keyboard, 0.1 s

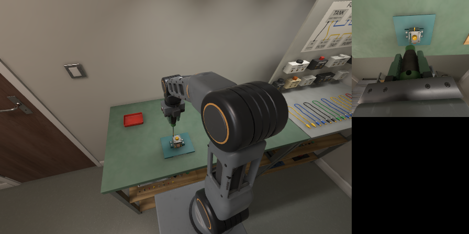R -14 479 440, 0 100 0, 92 0 38, 31. Base. Head -15 47. Camera 715, 0 73 68, 100 0 0

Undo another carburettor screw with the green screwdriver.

> q13 x8
